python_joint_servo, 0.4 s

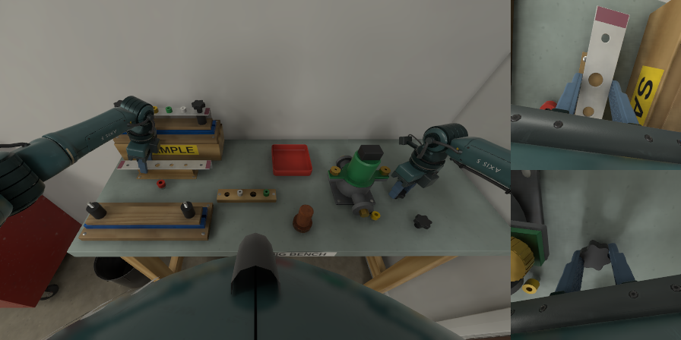R joints 55 59 -68 74 -105 77 -7, 484 -435 28, -1 -1 -100, 36 -93 0, 35. L joints 66 34 -75 55 -121 85 112, 581 357 44, 0 26 -96, 100 0 0, 38. Torso joints 492. Base. Head 0 49. Camera 107 0 557, 66 0 -75, 0 -100 0
right.servo_j([0.955, 1.023, -1.189, 1.291, -1.830, 1.352, -0.131])
right.gripper.move(0.035)
left.servo_j([1.159, 0.590, -1.316, 0.959, -2.111, 1.487, 1.960])
left.gripper.move(0.038)
torso.move(0.492)
base.move(0.000, 0.000, 0.000)
head.move(0.001, 0.852)

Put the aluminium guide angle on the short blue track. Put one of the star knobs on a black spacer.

right.servo_j([0.995, 1.070, -1.170, 1.384, -1.815, 1.426, -0.094])
right.gripper.move(0.000)
left.servo_j([1.206, 0.630, -1.302, 1.040, -2.094, 1.566, 1.975])
left.gripper.move(0.000)
head.move(0.003, 0.850)
